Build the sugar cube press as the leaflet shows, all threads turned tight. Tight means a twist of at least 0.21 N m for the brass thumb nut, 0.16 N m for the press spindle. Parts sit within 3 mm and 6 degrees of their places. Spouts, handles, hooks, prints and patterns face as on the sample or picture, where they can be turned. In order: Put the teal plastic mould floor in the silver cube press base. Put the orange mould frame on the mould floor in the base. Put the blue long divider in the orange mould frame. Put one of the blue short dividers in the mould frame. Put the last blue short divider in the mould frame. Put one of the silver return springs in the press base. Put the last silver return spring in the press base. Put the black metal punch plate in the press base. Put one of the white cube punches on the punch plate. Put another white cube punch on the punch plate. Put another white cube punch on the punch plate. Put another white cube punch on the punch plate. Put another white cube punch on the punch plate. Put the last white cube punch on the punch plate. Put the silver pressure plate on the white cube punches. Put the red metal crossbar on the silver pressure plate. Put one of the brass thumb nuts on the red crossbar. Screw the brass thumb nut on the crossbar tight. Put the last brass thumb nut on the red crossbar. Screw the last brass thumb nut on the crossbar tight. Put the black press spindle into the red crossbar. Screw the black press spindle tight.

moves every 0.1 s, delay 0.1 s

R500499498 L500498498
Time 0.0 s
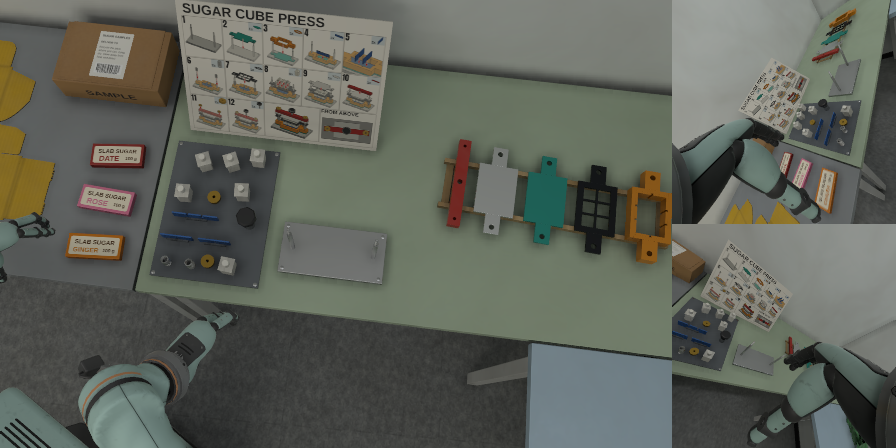C573 R456718272500600500560500580080t513490603i518589604m503590605e470710193 L379731308500600500440500420080t513510603i518411604m503410605e309733306

Rt500499500i500502500
R500498499t500493497i500508496m500505498
Rt500486493i500516491m500512493
Rt499483489i500520487m500514491
Rt500486488i500515489m500513490
Rt500492492i500510491m500510492
Ri500506494m500507495
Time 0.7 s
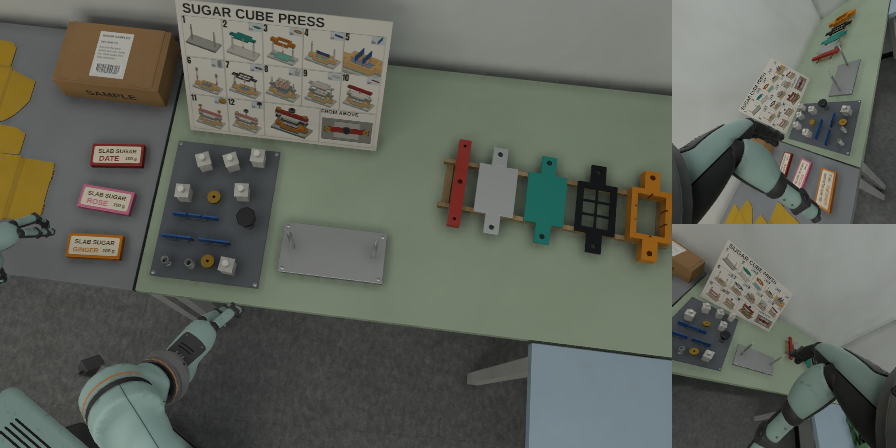C573 R456718272500600500560500580080t512471592i518606595m503605595e470709194 L379731308500600500440500420080t513510603i518411604m503410605e309733306

Ri500505494m500504497
Ri500504494
Ri500504495
Li499500500m500508500
Ri500499500 Li497500500m500529494
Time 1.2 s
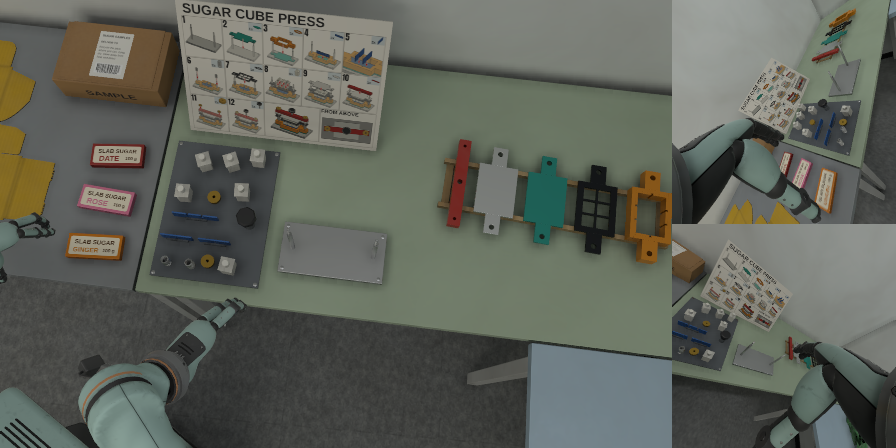C573 R456718272500600500560500580080t512469589i517612589m503611591e470709194 L379731308500600500440500420080t513510603i518411604m503411605e309733306

Li496500500m501546476
Li496500500m502541464
Lm503523468
hold
Lm500502493
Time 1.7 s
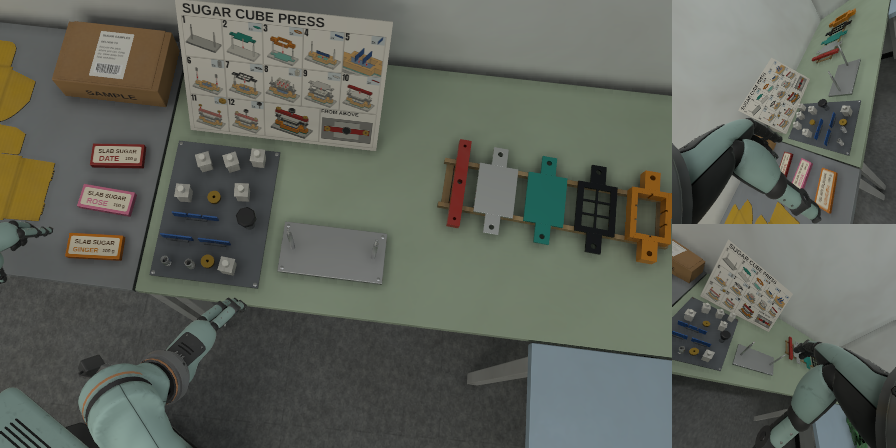C573 R456718272500600500560500580080t512469589i517610590m503611591e470709194 L379731308500600500440500420060t513510603i513412604m505463569e309733306

Lm500500495
R500499499 L500499499
R500500499
Re503499501 L500499499e499499501
Le498497500
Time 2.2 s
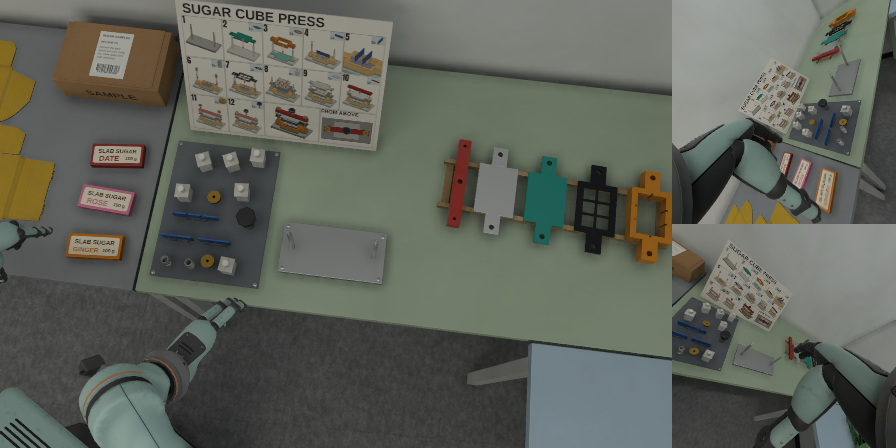C573 R456718272500600500560500580080t512469589i517610590m503611591e470709194 L380732308500600500440500420060t513511603i513412604m505463563e309733306

R500499498e504495499 Le497496500
Re504494499 Le496495500
Re504492499 L500499499e494493499
Re505492499 Le493492499
Re504490498 L500500499e493490498
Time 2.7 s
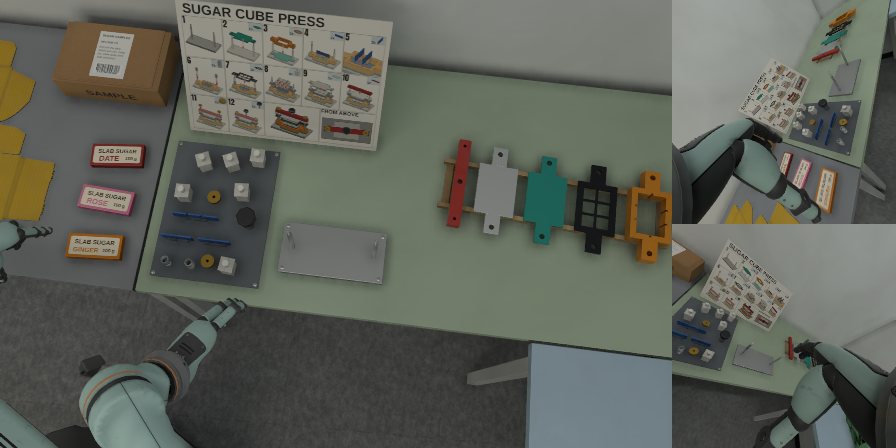C573 R456718272500600500560500580080t512469589i517610590m503611591e472705192 L379732308500600500440500420060t513511603i513412604m505463563e305729304

Re504489498 Le492489497
Re504488498 Le492487496
Re504487497 Le491485495
R500500499e503486497 Le491484495
Re503486497 Le492484495
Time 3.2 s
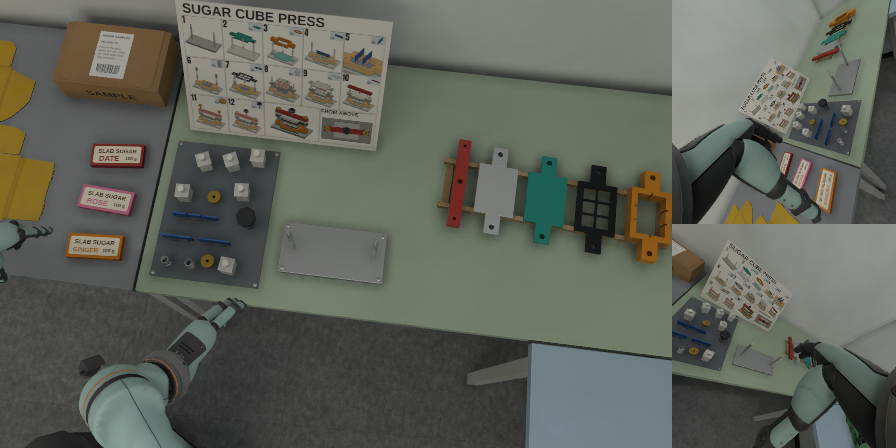C573 R456718272500600500560500580080t512469589i517610590m503611591e474697189 L379732308500600500440500420060t513511603i513412604m505463563e299721301

Re502486498 Le492484495
Re502487498 Le493484495
Re502487498 Le494484496
Re501486498 Le495483496
Re500486498 Le495483496
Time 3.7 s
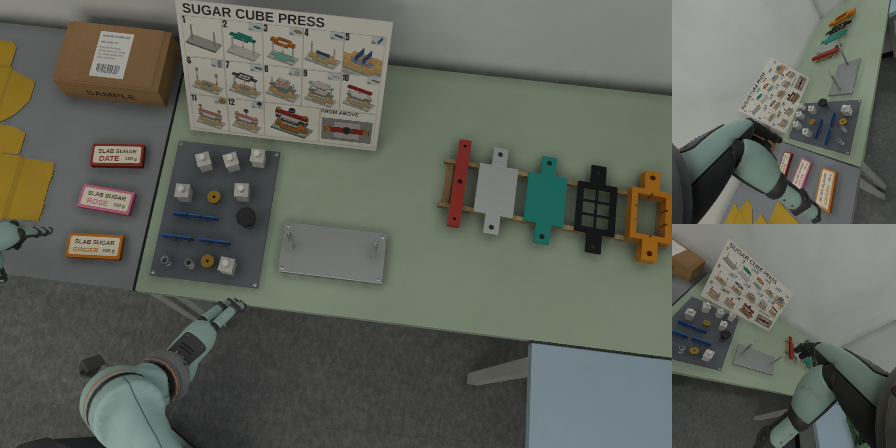C573 R456718272500600500560500580080t512469589i517610590m503611591e474688187 L380732308500600500440500420060t513511603i513412604m505463563e295711298

R500499498e500487499 Le496485497
Re500487499 Le497485497
Re500487499 L500498499e497485497
Re500488500 Le498485498
R500498498e500487500 Le498485498
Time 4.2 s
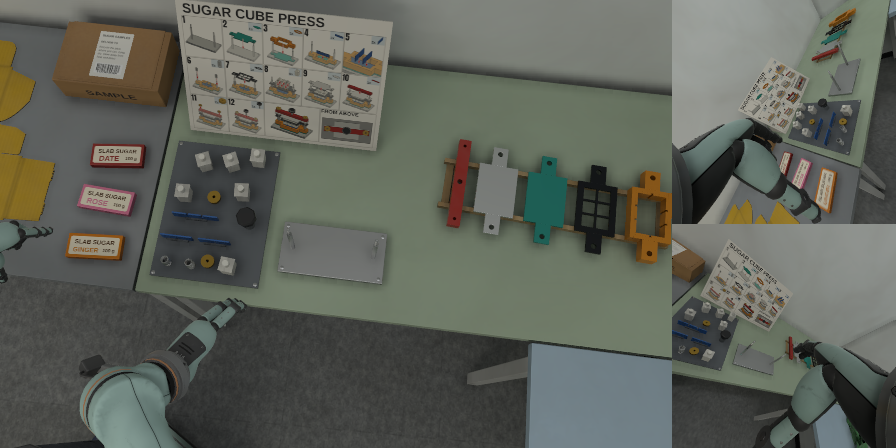C573 R456718272500600500560500580080t512469589i517610590m503611591e474680185 L379732308500600500440500420060t513511603i513412604m505463563e292702296

Re499487500 Le498485498
Re499488500 Le499486498
Re499489501 L500498498e500488499
R500498499e500490501 Le500489499
Re500492501 Le500491499
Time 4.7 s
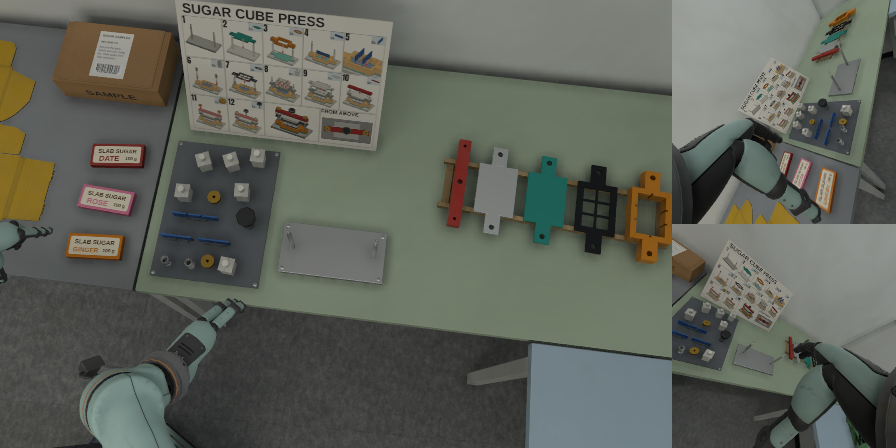C573 R456718272500600500560500580080t512469589i517610590m503611591e474673185 L379731308500600499440500420060t513511603i513412604m505463563e291694294

Re500494501 Le501493500
hold
R500497499e499496500 L500497499e501496500
Le500497500
hold
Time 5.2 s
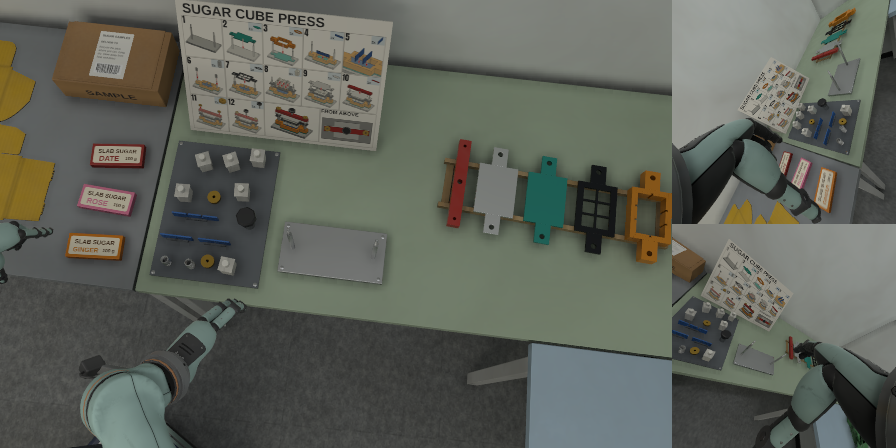C573 R456718272500600500560500580080t512469589i517610590m503611591e473670185 L380732308500600499440500420060t513511603i513412604m505463563e290691294

L499497498
hold
hold
R500497498
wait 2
R497500498499500502500
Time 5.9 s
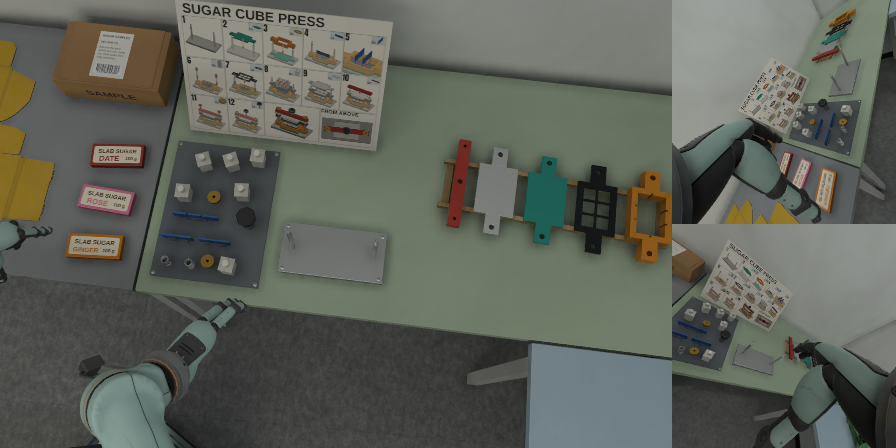C573 R456718272500600500560500580080t512469589i517610590m503611591e473670185 L379731308500600500440500420060t513511603i513412604m505463563e290691294

R493506496497501506500
R488513493494502512500
R481519489491503518500e506518508
R473524485487504523500e509527509
R465524481484505529500e509529508
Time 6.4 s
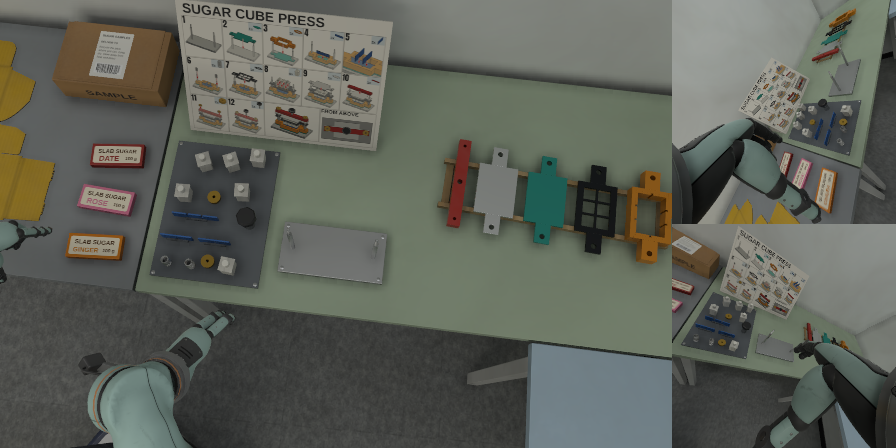C573 R446727267473595486560528575080t512469589i517610590m503611591e476678187 L379731308500600500440500420060t513511603i513412604m505463563e290691294

R458521477481505536500e510535507
R453513474477504542500e509541508
R451501471474503547500e509549506
R455484470473501552500e508555502
R467467470472500558500e506560498
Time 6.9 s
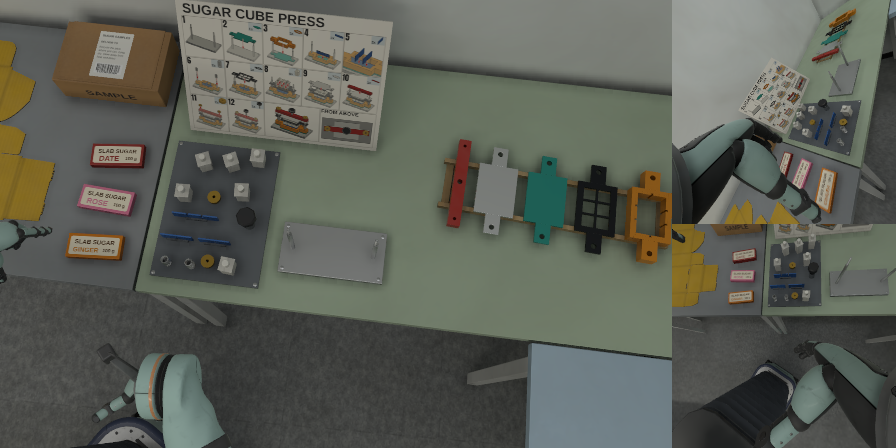C573 R419729252416533458514589543080t512469589i517610590m503611591e481701190 L379731308500600499440500420060t513511603i513412604m505463563e290691294

R487450473472498564500e503563492
R514440475475495569500e499567487
R544437475480491572500e493567483
R575444472487488575500
R603462468494487578500
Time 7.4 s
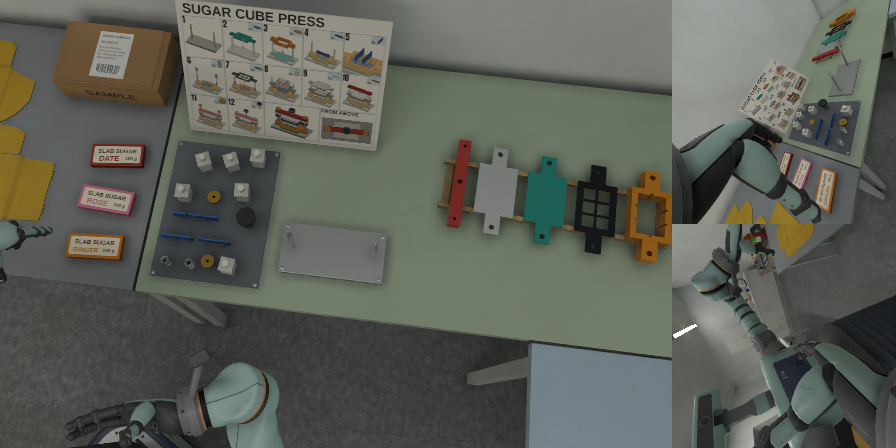C573 R435695238460418459410543501080t512469589i517610590m503611591e480735182 L379731308500600500440500420060t513511603i513412604m505463563e290691294

R622489462501488579500
R626513457507488575500e478549479
R614528458513486567500e482534485
R594534464517482559500
R574538474521479551500
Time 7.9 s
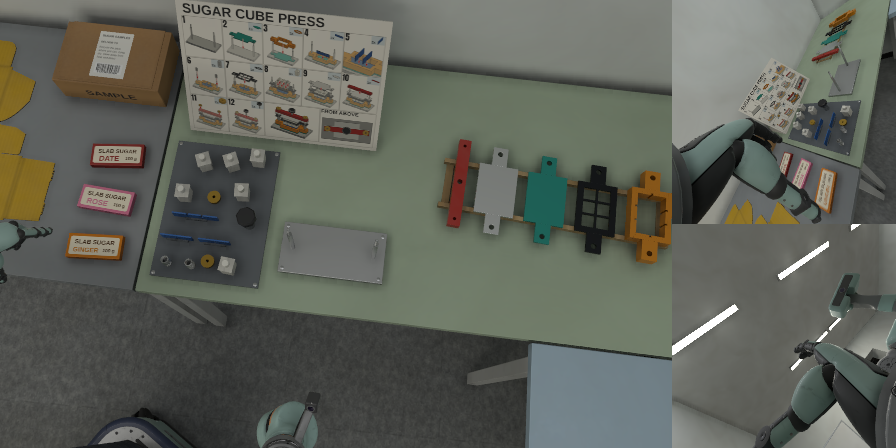C573 R501703218575450456436429472080t512469589i517610590m503611591e471757171 L380731307500600500440500420060t513511603i513412604m505463563e290691294

R559543483524479545500
R547549491524481542500e490510502
R535553497524482539500e490510502
R523553503523483536500e492508501
R513550508522485533500e494507501
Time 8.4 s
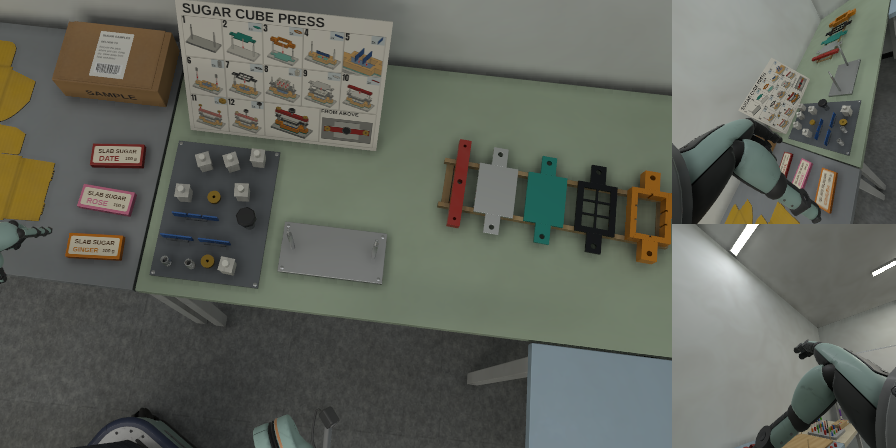C573 R527733215593533485513430429080t512469589i517610590m503611591e466763170 L379731308500600500440500420060t513511603i513412604m505463563e290691294

R504545510520487530500
R497538511517489526500
R493531512515491522500
R492525510513493519500
R492518508510494515500
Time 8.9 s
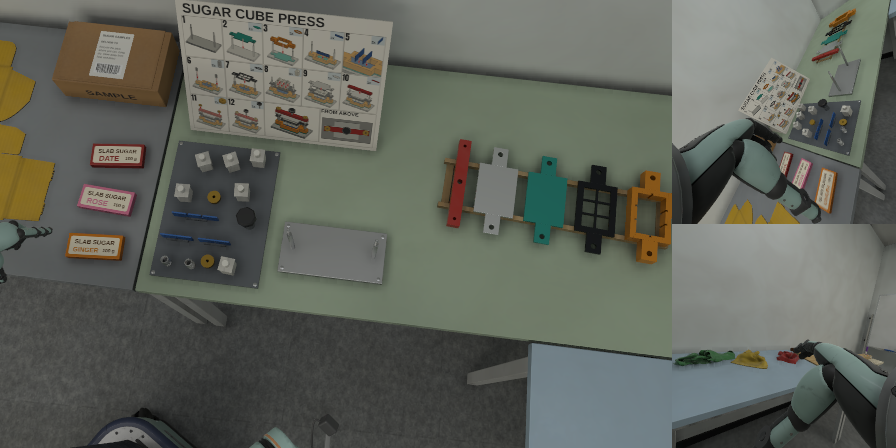C573 R525756222567572518552470420080t512469589i517610590m503611591e464766170 L379731308500600500440500420060t513511603i513412604m505463563e290691294

R493512506507496511500
R494507504505497507500
hold
R499499499
R500499499500500501500
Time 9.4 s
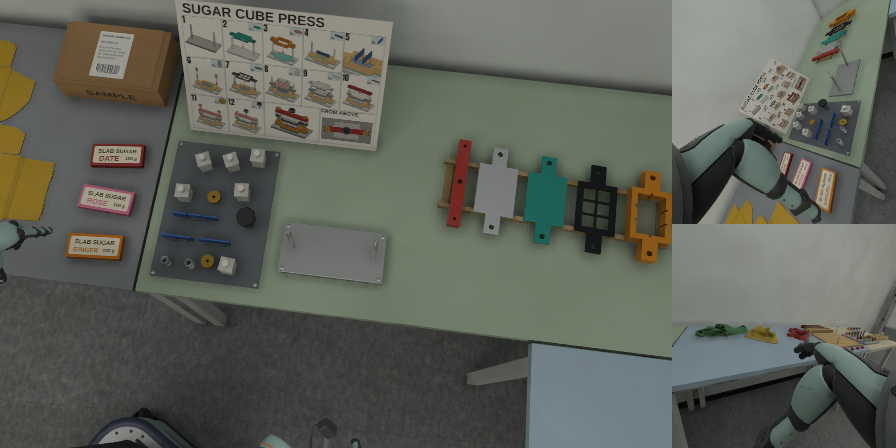C573 R522760225558577526559483421080t512469589i517610590m503611591e463766169 L379731308500600500440500420060t513511603i513412604m505463563e290691294

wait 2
R499498499
hold
B502497502
B506492505
B511487509
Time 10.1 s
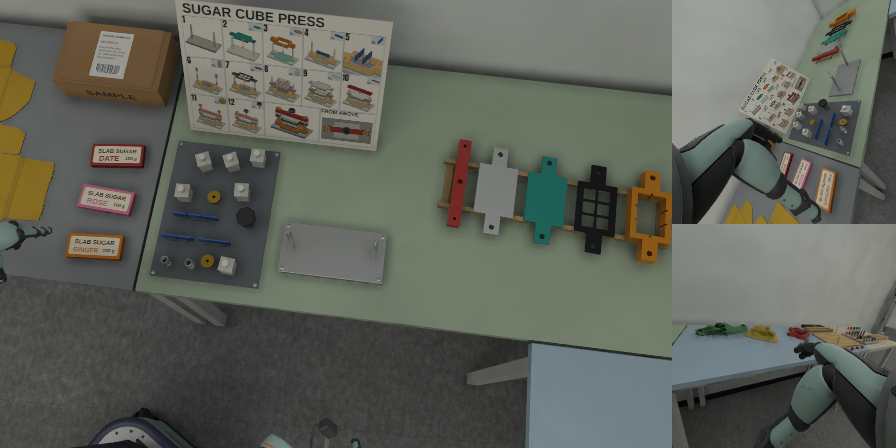C573 R522760225557578527559483421080t512469589i517610590m503611591e465766171 L379731308500600500440500420060t513511603i513412604m505463563e291691294

B515482513
B519477517
B523472520
B527467523
B531463526
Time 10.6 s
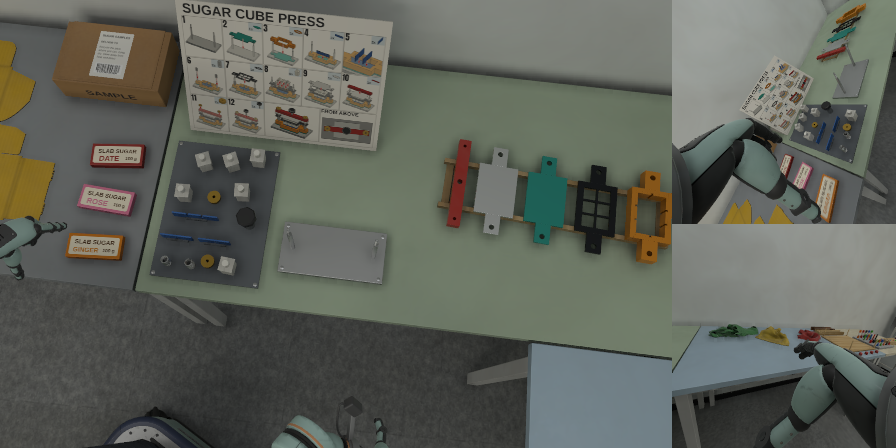C573 R536760236555578530564483425080t512469589i517610590m503611591e483766179 L388731310500600500445500416060t513511603i513412604m505463563e302691290

B534459529
B536456531
B539453533
B542451535
B543449537
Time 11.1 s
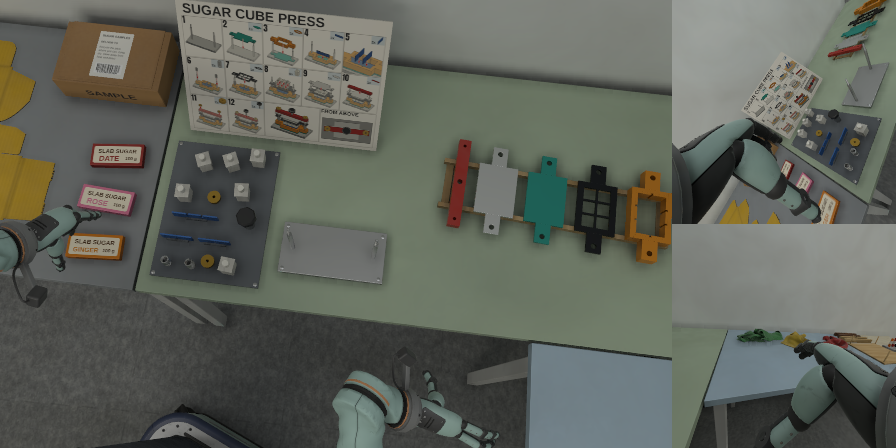C573 R559760259551578536572483433080t512469589i517610590m503611591e514766197 L403731315500600500455500411060t513511603i513412604m505463563e321691285

B545447538
B546447539
B546446539
B546446539
B545446538
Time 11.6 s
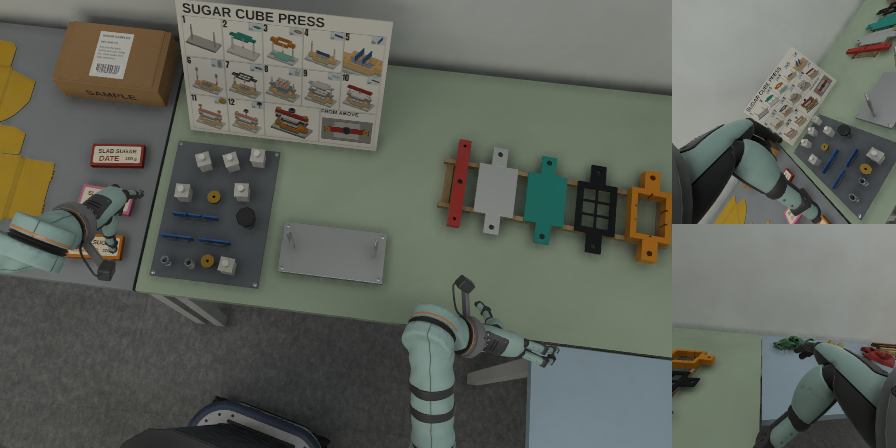C573 R584760292545578544582483445080t512469589i517610590m503611591e549766224 L421731324500600500469500405060t513511603i513412604m505463563e344691282

B544448537
B543449536
B542451535
B539454534
B536457531
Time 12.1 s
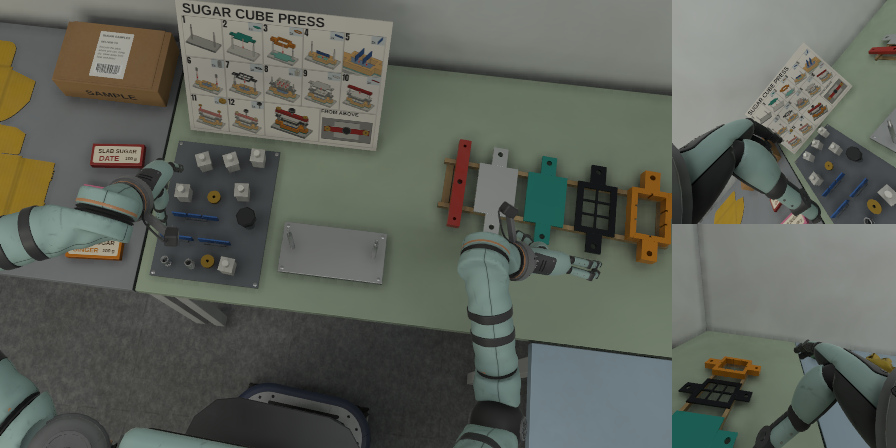C573 R602760327539578550589484457080t512469589i517610590m503611591e577766253 L438731335500600500483500401060t513511603i513412604m505463563e366691282

B533460528
B530464526
B527468523
B523473519
B518477516
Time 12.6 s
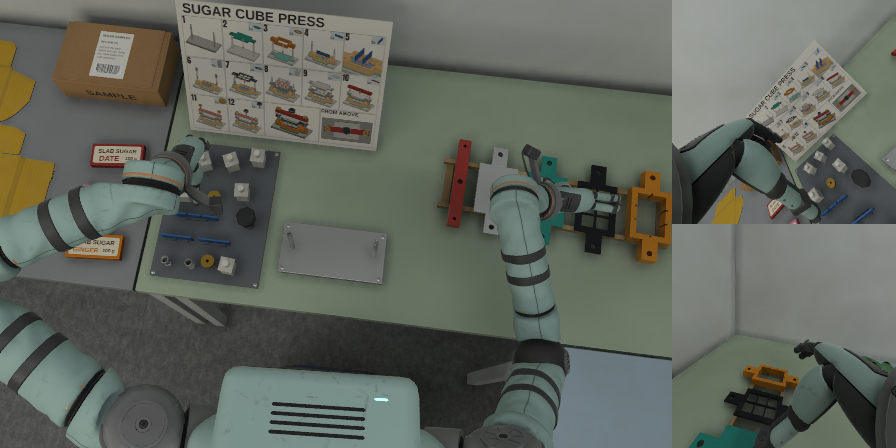C573 R613760353533578553593484466080t512469589i517610590m503611591e593766276 L448731344500600500493500400060t513511603i513412604m505463563e381691285

B514482513
B510488509
B506493505
hold
hold
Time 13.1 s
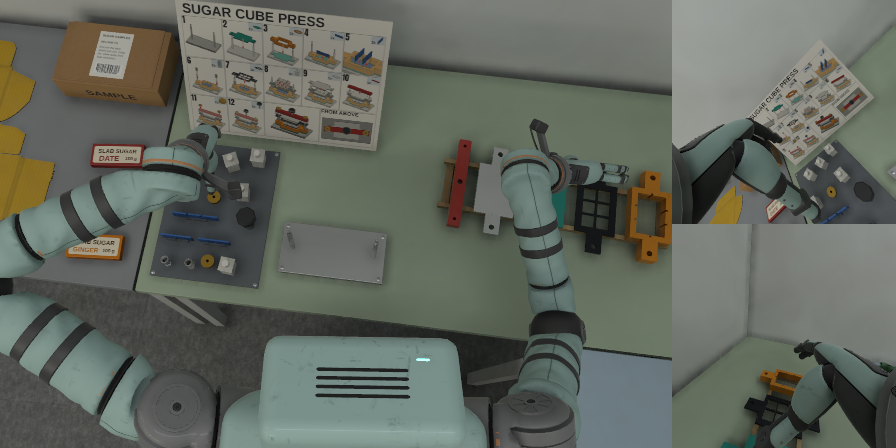C573 R616760362531578554594484469080t512469589i517610590m503611591e598767283 L451731348500600500497500400060t513511603i513412604m505463563e385691285

hold
hold
hold
hold
hold
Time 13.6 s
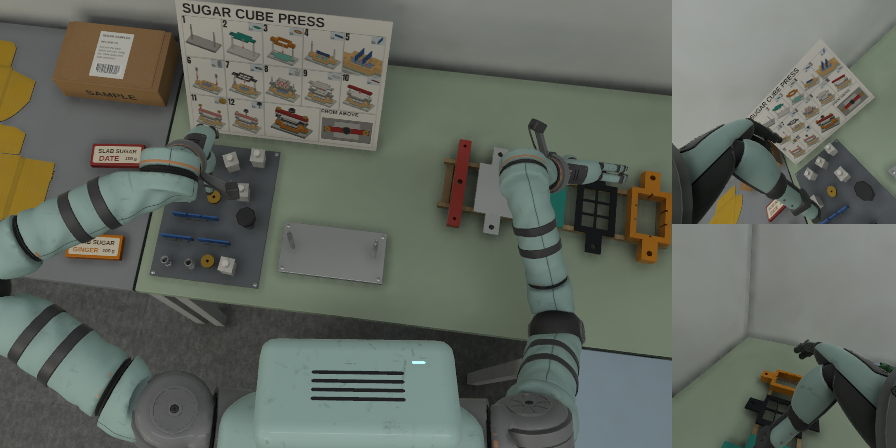C573 R615760362532578554594483469080t512469589i517610590m503611591e598766283 L451731348500600500497500400060t513511603i513412604m505463563e385691285

hold
hold
R500506498t500504504i500494504m500495504 L496506498t500496501i500505501
R500516498t500509508i500489509m500490508 L491517499500501500500t500490501i500510501
R499528498t500511509i500487509m500488509 L485529499t500488501i500512500
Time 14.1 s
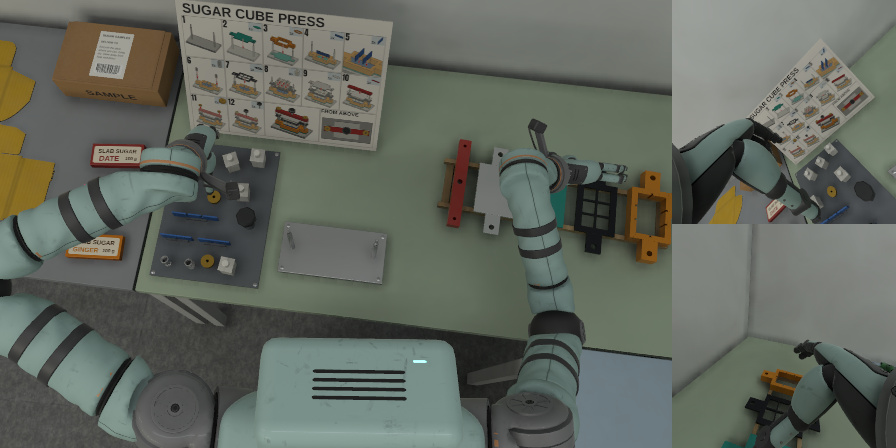C573 R615762362532578554594483469080t512471591i517607592m503608593e598767281 L449734348500600500496500400056t513508604i513416606m505463563e384693284

R498539497m500489507 L480538498500502500500t500487500
R498546497501500500500t501506503i500494503m500494503 L476544498500502500500t500488500i500508499
R498548497t501504502i500497502m500497502 L475547498500502500500t500488500i500512500
R499546497t501500500m500499500 L475548498501503500500t500488500i500513500
R500541497t500505501i500491503m500494502e496507491 L475547498t500490500i500512500
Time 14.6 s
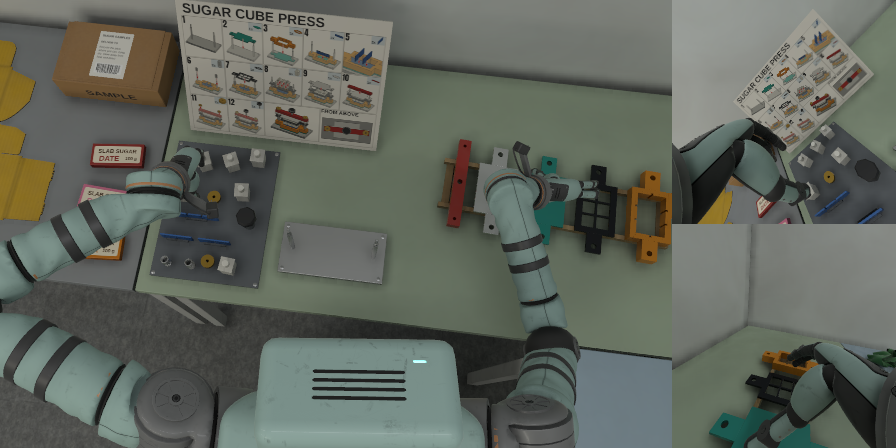C573 R614786361532577555594483469080t513483600i517595601m503596601e596774273 L437757347501600499492500400028t513489605i513434605m505463563e379700276

R500530498t499498499i501500500m500499501e498504494 L476545498500502501500t500492500i500511500
R500519499t499503501i500498501m500500501 L478541498500502501500t500491500i500504500
R500510499t500512504i500494502m500497501 L484529499t500497500i500505500
Rt500501500i500502499m500501499 L490518499500501500500t500496500
R501499499t500497499m500502499 L495509499t500497499i500504499
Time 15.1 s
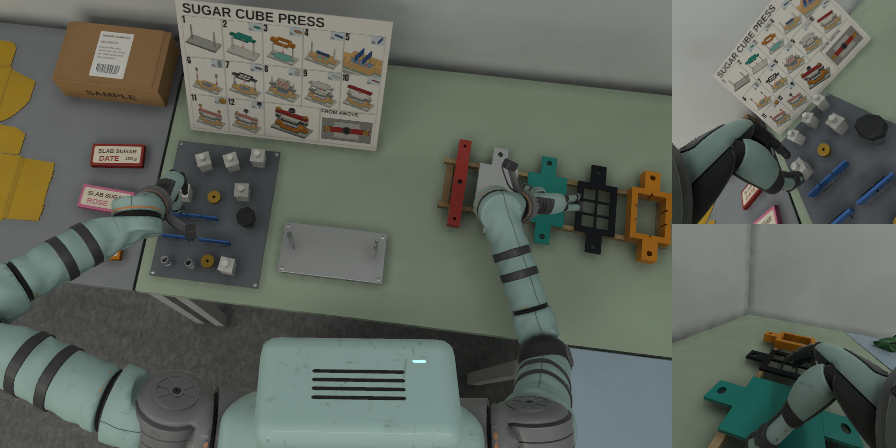C573 R614799361532577555594484469080t512490602i517588603m503592603e595775272 L426779347500600500489500401011t513478605i513445605m505463563e377706273

R501499499 L499503498t501487496i502512496m500500498
Rm500501500 L500500499t500499500i500501500m500501500
Lt500494499i501506499m500500499
Lt501490497i502510497m500500497
Lt499503501i499495501m500500501
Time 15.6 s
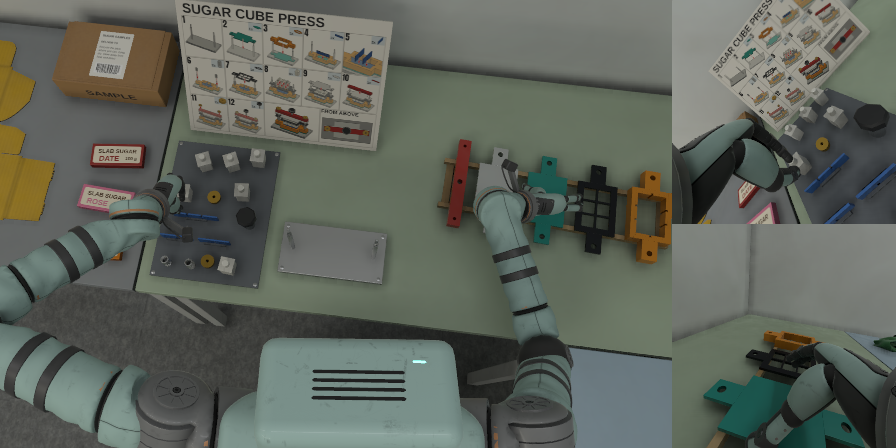C573 R614799361532577555594484469080t512484600i518594601m503595602e595775272 L425781347500600500489500401000t513470603i514454604m505464561e377707273

hold
Lt499507502m500500502
hold
hold
hold
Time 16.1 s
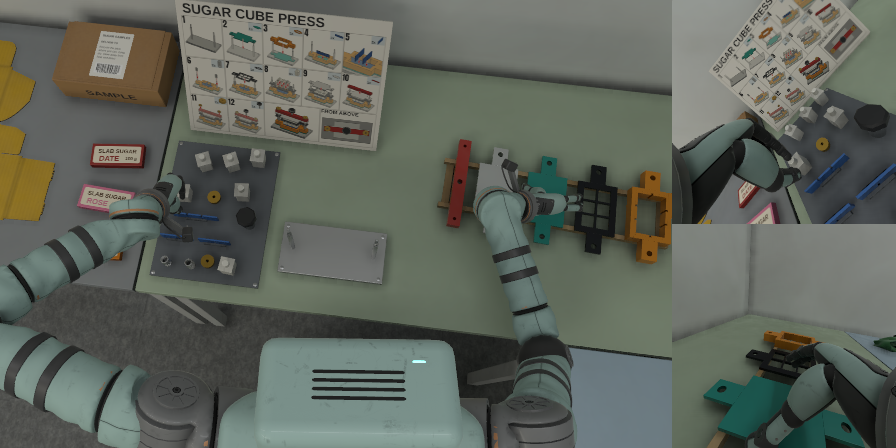C573 R614799361532577555594484469080t512484600i518594601m503595602e595775272 L425781347500600500489500401006t513474604i513447605m505464562e377707273

hold
R501498498 L501497498
R501497498
L501497498
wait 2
R500504499
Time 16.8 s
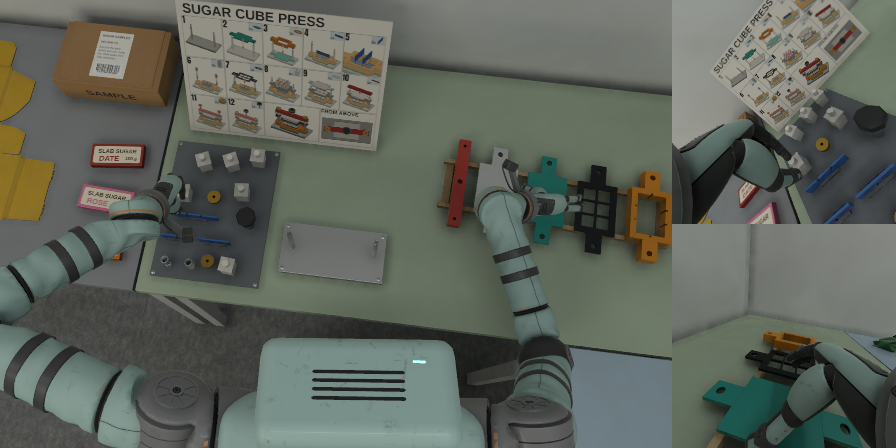C573 R614799360532577555594484469080t512484600i518594601m503595602e595775271 L425780347500600500489500401006t513474604i513447605m505464562e377707272

R500509499
R500511498500499500500
R500512498
R500511499
R500509499
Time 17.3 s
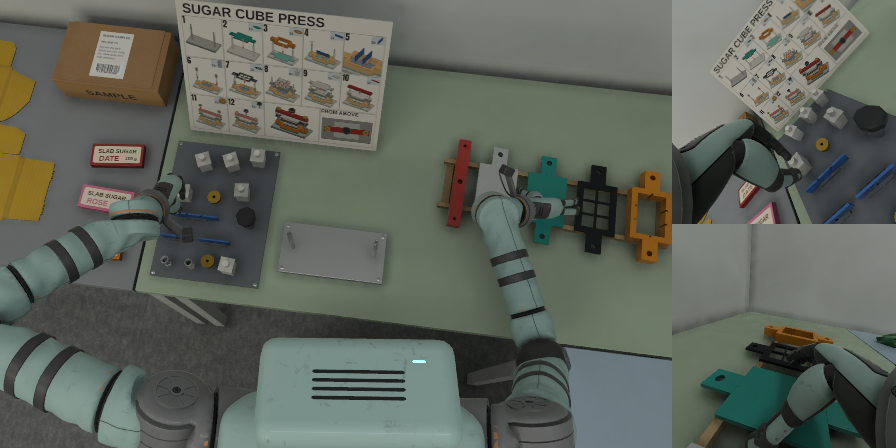C573 R614806360531577555594483470080t512484600i518594601m503595602e594776270 L425780347500600500489500401006t513474604i513447605m505464562e377707272

R500505499
hold
hold
Rt500503502i500499501m500498502
Rt500508504i500494504m500492503
Rt500512504i500490505m500488503
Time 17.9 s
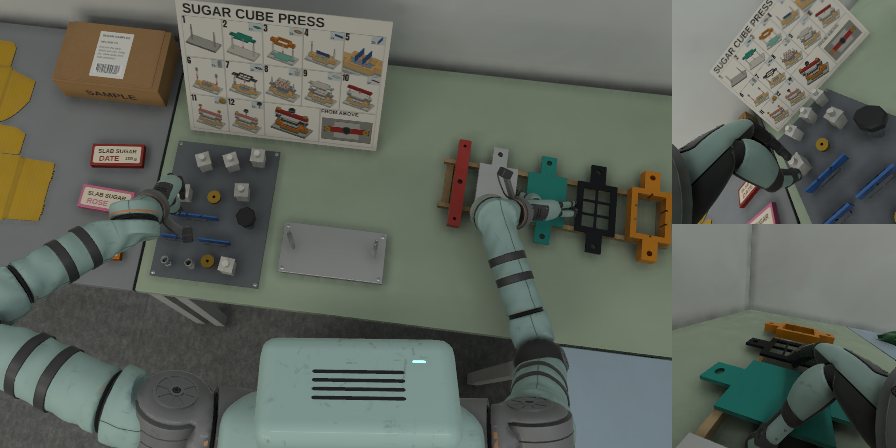C573 R614807360531577555594483470080t512485601i518594601m503594603e593776270 L425780347500600500489500401006t513474604i513447605m505464562e377707272

Rt500513502i500488503m500488501
Rt500507501i500489501m500495500
Rt500494498i500489500m500500501
Rm500499500
Rt500508502i500497501m500494501
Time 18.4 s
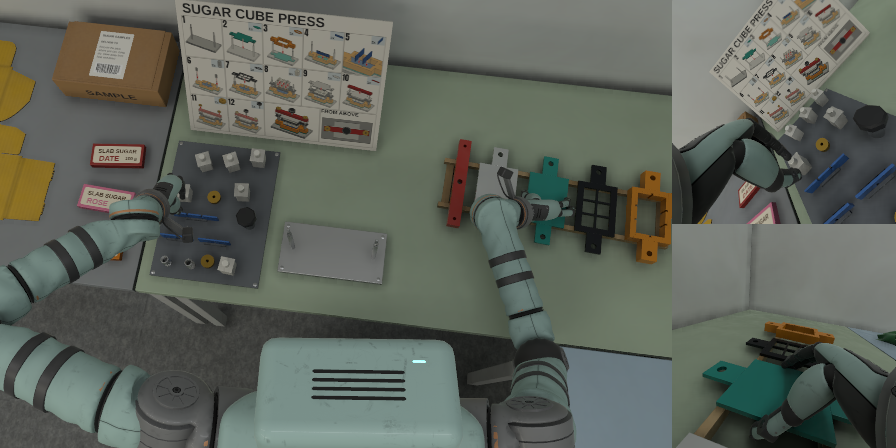C573 R614807360531577555594483470079t512490603i518577605m503587605e593776270 L425780347500600500489500401006t513474604i513447605m505464562e377707272

Rt501524504i499488501m500488500
Rt501535503i499481500m500486500
Rt501532502i499479499m500485500
Rt500535502i500475497m501482499
Rt500534502
